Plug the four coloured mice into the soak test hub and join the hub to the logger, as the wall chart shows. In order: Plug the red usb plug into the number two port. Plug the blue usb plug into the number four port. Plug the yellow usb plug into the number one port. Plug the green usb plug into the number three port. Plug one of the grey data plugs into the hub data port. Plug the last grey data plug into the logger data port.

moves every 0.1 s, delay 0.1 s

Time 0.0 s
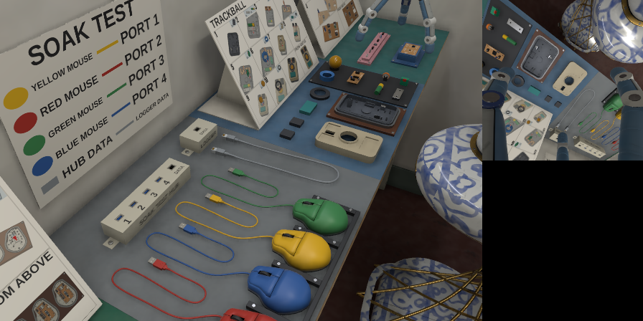C540 R583599475499600500460500408142t500418647i571541647m429541647e644515426

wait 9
R499500498
R491502490500502501500t500506500i495497500m505497500
R482505480500505503500t500512500i490494500m510494500
R474508470500507504500i490494500m510494500
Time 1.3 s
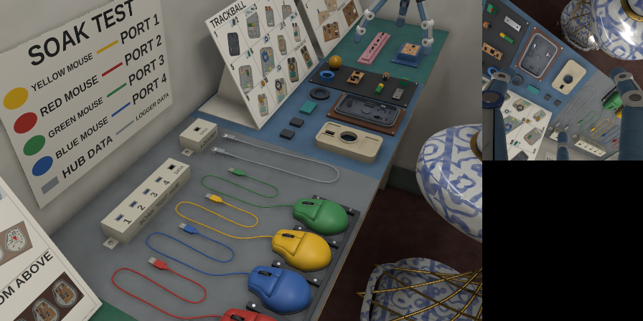C540 R579600471498600500457499410136t500424647i566538647m434538647e644515425

R469509464500508505500t500509499i491495499m509495499
R466509461500508506500t500506500i491495500m509495500
R466509461500508506500t500506500i490495500m510495500
R466509461500508506500t500506500i490494500m510494500
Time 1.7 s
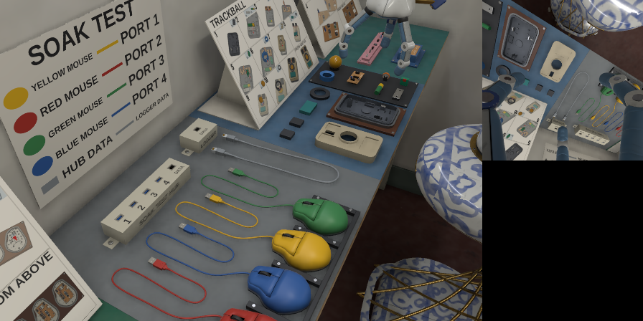C540 R565604455491600501447496415111t500434647i554531647m446531647e642514425

R465510461500508506500t500507500i490494500m510494500
R465510461500509507500t500507500i490494500m510494500
R465509461500509507500t500508500i490494500m510494500
R466509461501508507500t500508500i490494496m510494496
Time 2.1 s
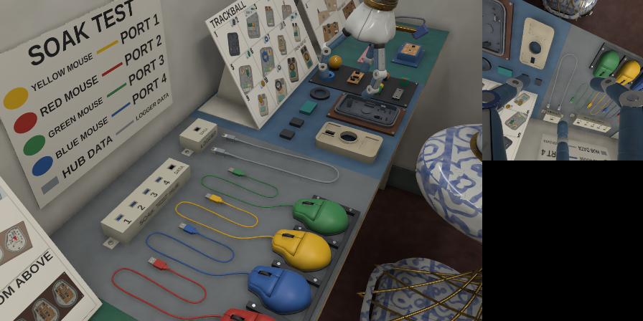C540 R552607441484599503438493422091t500442647i544525647m456525647e638514426

R465509461501508506500t500509500i490494492m510494492
R465509460501509506500t500509500i490494488m510494488
R465510460501509506500t500509498i490494489m510494489
R465509461501508507500t500511493i490495493m510495493
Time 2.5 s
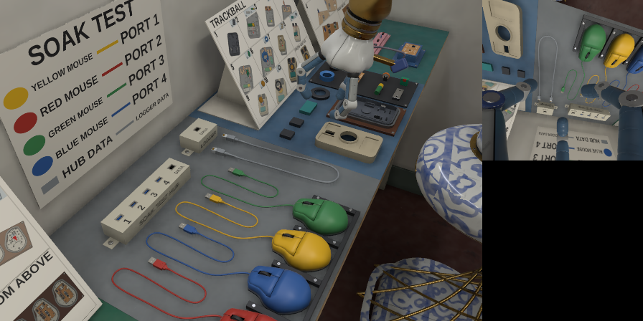C540 R537611424477597508429489430063t500452647i531518638m469518638e627515427

R466509462502508507500t500512489i490495497m510495497
R472507468502507506500t500512488i494497499m506497499
R478506475501505504500t500511492i495497500m505497500
R488503487t500508496i497498500m503498500
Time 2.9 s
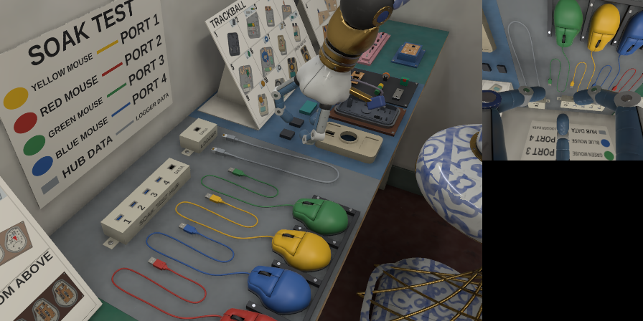C540 R525615409472595513423485438039t500467635i521512633m479512633e613519425

R496501496t500507499
R500499500500500501500t500505500
Rt500505500
Rt500503499i499499499m501499499
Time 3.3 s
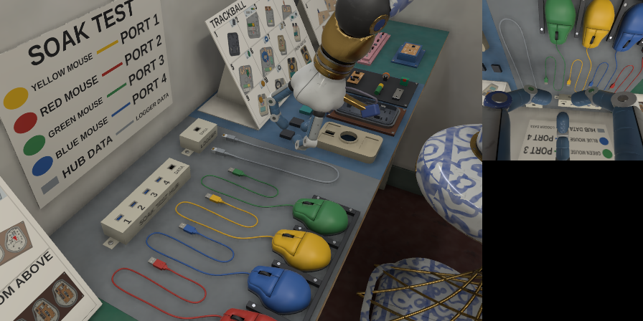C540 R523615407471595513422484439029t500476633i519511633m481511633e610520424

Rt500502500i500499500m500499500
R500495501t500501499i497498498m503498498e501495499
R500487500t500503498i494497497m506497497e501487499
R500479500t500501500i500501500m500501500e501480500
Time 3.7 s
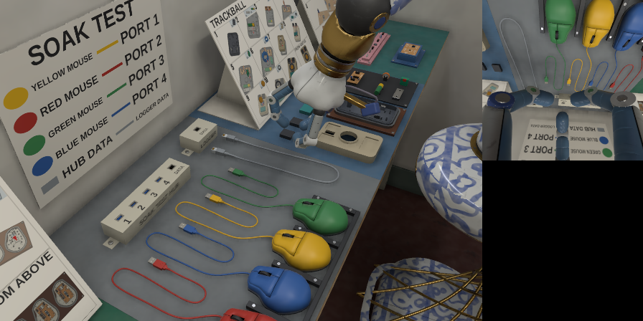C540 R523614407470595513422484439025t500478632i517510632m483510632e610519424

R500474500e502477501
R500473500e502477500
R500476500i502501501m498501501e501478500
R500480500e500479500
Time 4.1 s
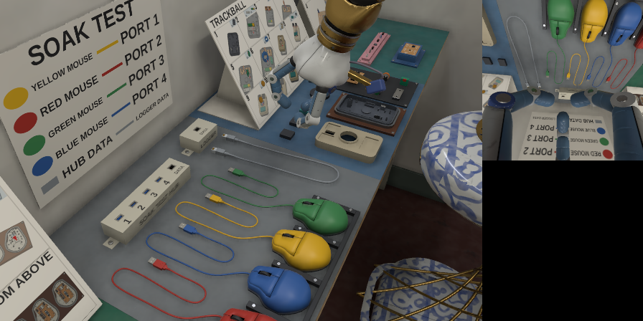C540 R523603407470595513422484439025t500479632i518511632m482511632e611510424

R500484500e498480500
R500490500e497484500
hold
R500499500
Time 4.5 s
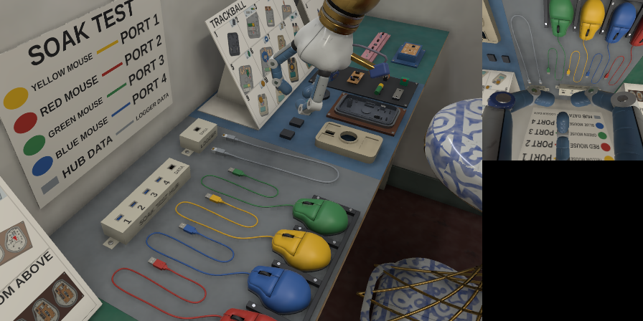C540 R523598407470595513422484439026t500479632i518511632m482511632e610502424

hold
hold
hold
B501503499
B503510498
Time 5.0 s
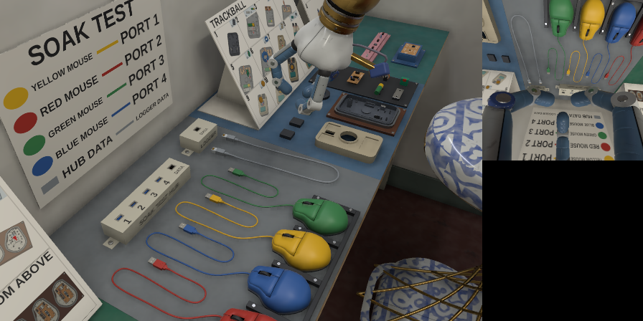C540 R523597407470595513422484439026t500479632i518511632m482511632e610502424

B507521496
B511531493
B514539491
B516547490
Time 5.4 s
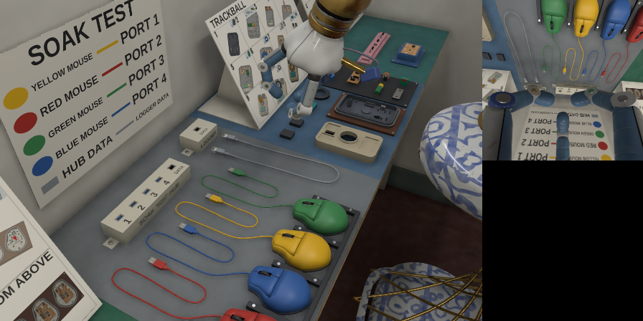C540 R517597402470595513422484440026t500479632i518511632m482511632e605502418

B518553489
B520557487
B520559487
B520558487
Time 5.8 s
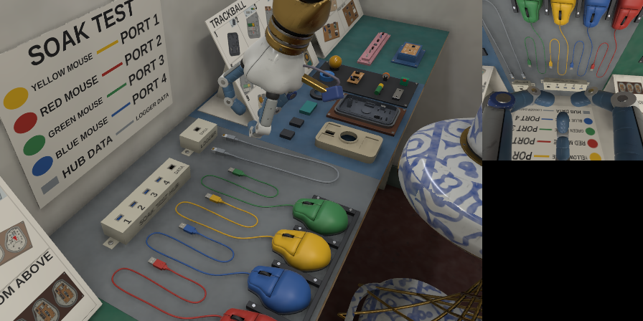C540 R501597390471595514420484443026t500479632i518511632m482511632e589502403

B520556488
B518552489
B516546490
B513538491
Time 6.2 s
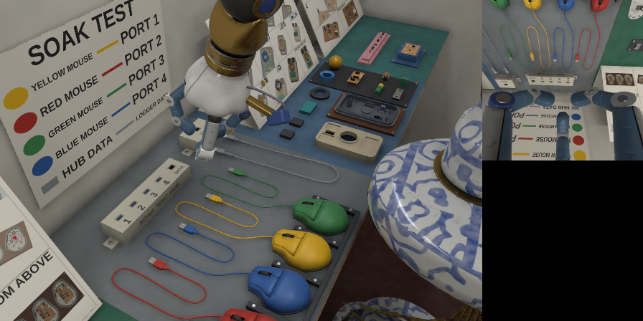C540 R482598377472595515418484445026t500479632i518511632m482511632e571502387

B510530493
B506520496
hold
hold
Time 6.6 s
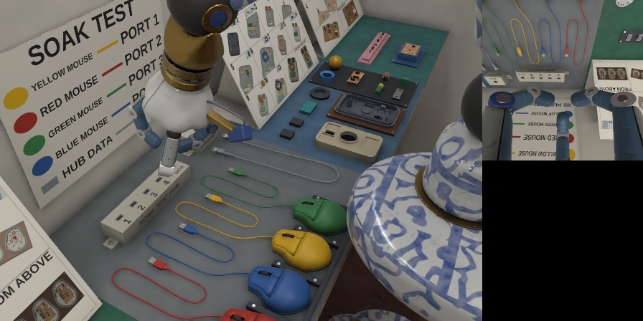C540 R472598370472595516417484447026t500479632i518511632m482511632e561502378

hold
hold
hold
hold
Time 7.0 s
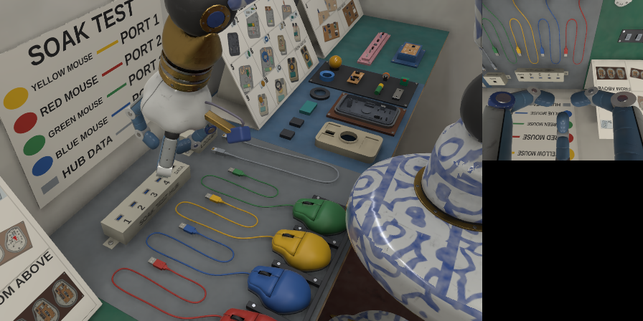C540 R472597370472595516417484447026t500479632i518511632m482511632e561502378

R496513501
R492528502
R488540504
R486546505
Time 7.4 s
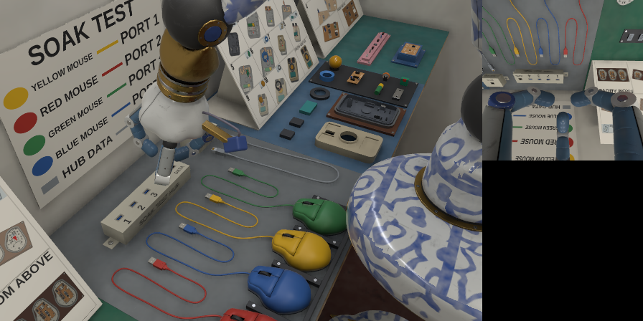C540 R471603370472595516417484447026t500479632i518511632m482511632e557503378

R486550505
R485551504500500501500
R485550504
R486550504
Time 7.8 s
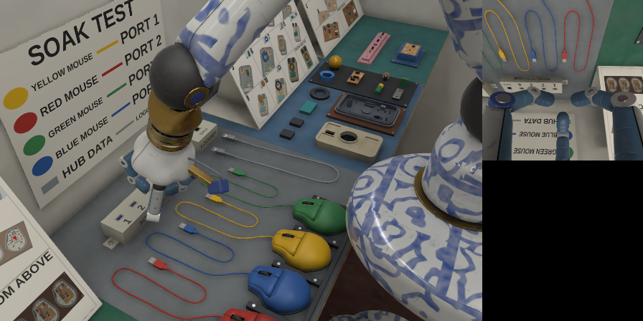C540 R464626372472595516416484448026t500479632i518511632m482511632e539514377

R488549504
R490549503
R494548503
R496544502
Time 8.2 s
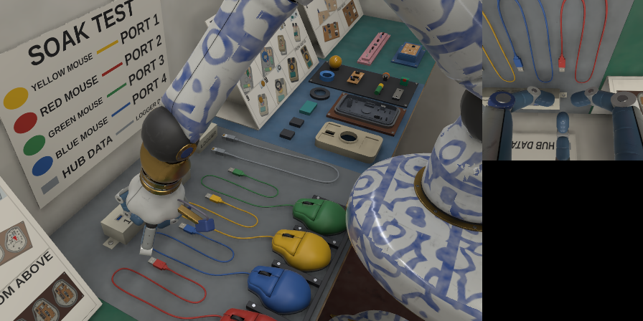C540 R460645373472595516416484448026t500479632i518511632m482511632e529523375

R499538501
R499530500
R500517500
hold
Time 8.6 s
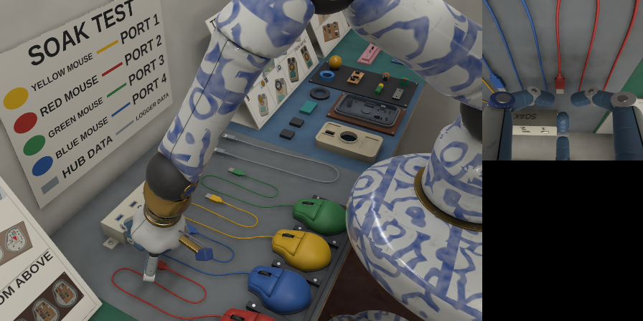C540 R459662374472595516416484448026t500479632i518511632m482511632e521534370

hold
hold
R500500500
R500502501
R501503502501500501500
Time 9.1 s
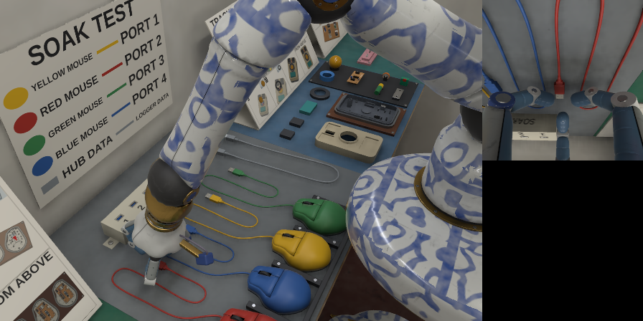C540 R459663374472595516416484448026t500479632i518511632m482511632e520535369

R501504503
R501504502
R500505502
R500505501
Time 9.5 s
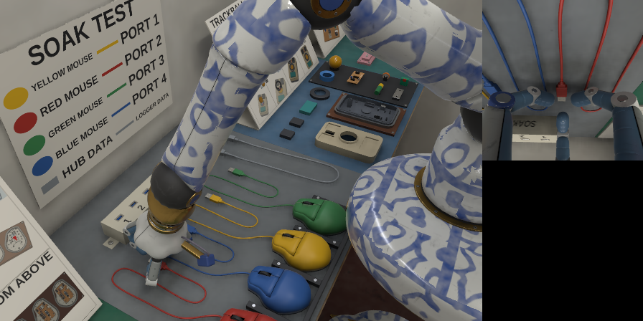C540 R459665375471594516416483448026t500479632i518511632m482511632e520536367

R500504500
R500504500
R500504501
R500504500
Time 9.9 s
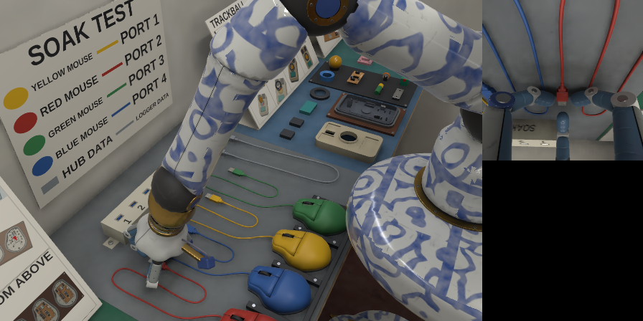C540 R459667375471594516416484448026t500479632i518511632m482511632e519537366

R500500500
hold
hold
hold
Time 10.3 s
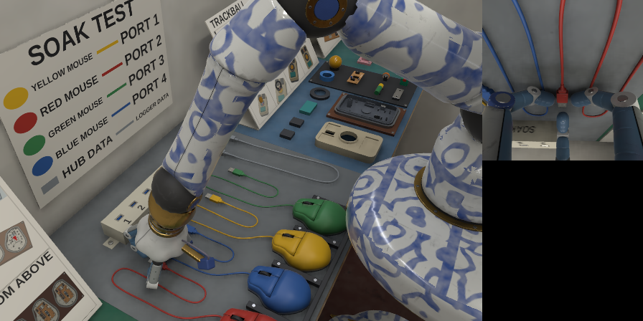C540 R459667375471594516416484448026t500479632i518511632m482511632e519538366

Rt500500501i500500501
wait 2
Rt500505500i496497500m504497500
hold
Rt500505500i496497500
Rt500500499i499500500m501500500
Rt500502498i496498498m503498498
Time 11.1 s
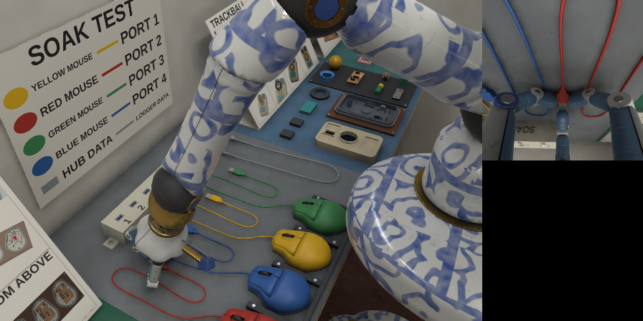C540 R459667375471594516416484448018t500483633i515509633m485508632e519538366

Rt500503498i495497497m504498498
hold
hold
Rt500504498i496496497m502499499
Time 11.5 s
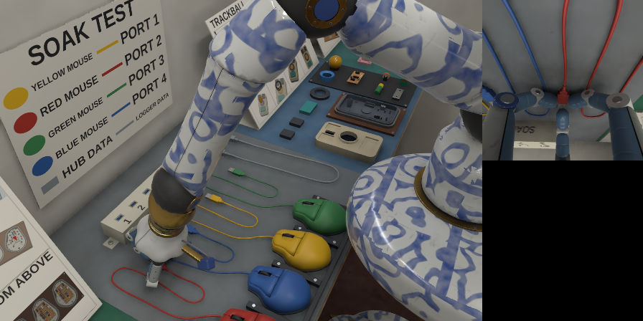C540 R459667375471594516416484448015t500484632i513509632m488507631e519538366

hold
hold
R500492502
R500480504
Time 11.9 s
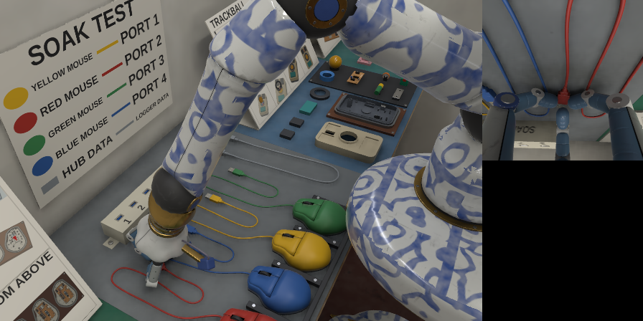C540 R459667375471594516416484448013t500484632i513510632m490506630e519538366

R499475515
R497479531500500501500
R495485543501500501500
R494488547501500502500
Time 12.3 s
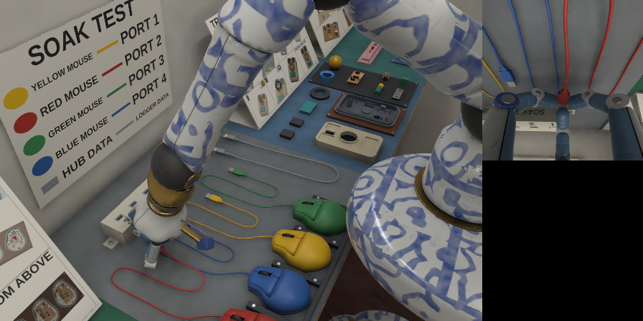C540 R458659382470594517417483448013t500484632i512510632m490506630e522532373

R490494540502500504500
R483500528504500507500
R484505514505500507500
R491506505504500506500
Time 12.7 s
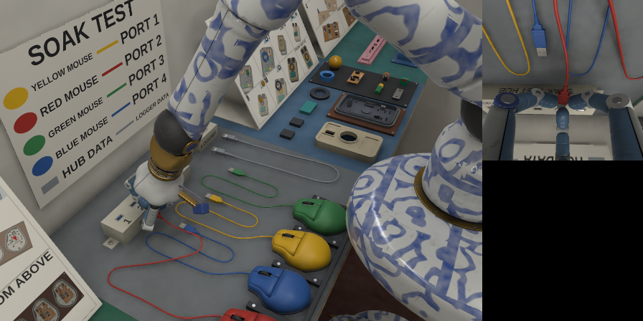C540 R454656398465592520418480447013t500484632i512510632m490506630e522532380

R497504501502500504500
hold
hold
hold
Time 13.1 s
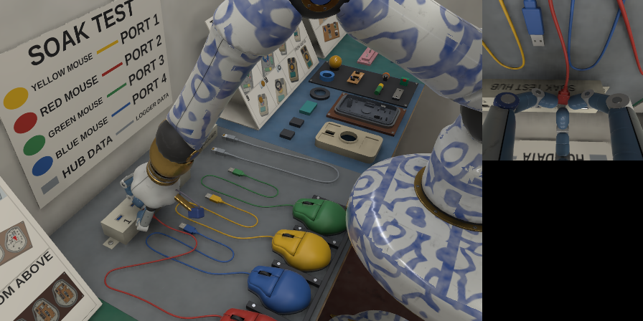C540 R451658400460589522419477446013t500484632i512510632m490506630e520535372

R500501500t500502499i498498499
R500502500t500499500i501500500
R500503500m499501500
R500503500t500498500i502501500m498501500
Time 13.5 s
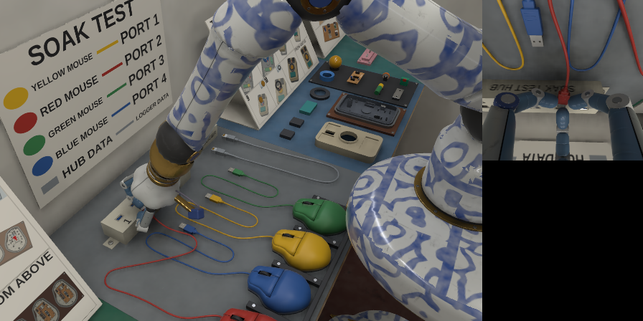C540 R451659400460589523419477446013t500484632i512510632m490506630e520535371

R500503500
R500503500
R501503500
hold
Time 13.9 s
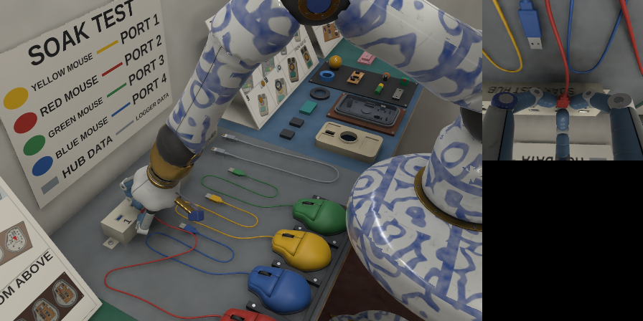C540 R451660400460589523419477446016t500482632i514511632m488507630e519536370

R500502500
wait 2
Rt500503500i500497501m497502503
Rt500502499i501497500m499501502
Rt500504498i498496498m502499500
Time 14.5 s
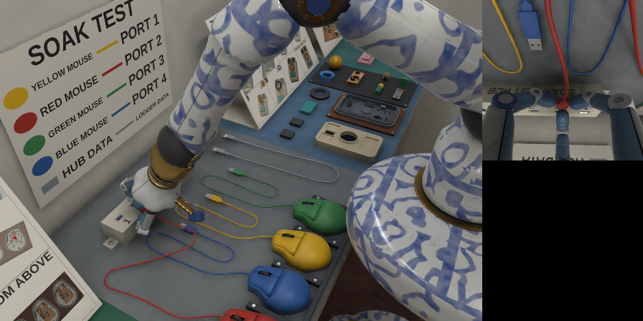C540 R451660400460589523419477446016t500483632i513511631m488507630e519536370

hold
R501501500t500502499
R504497498
R508494495499500499500
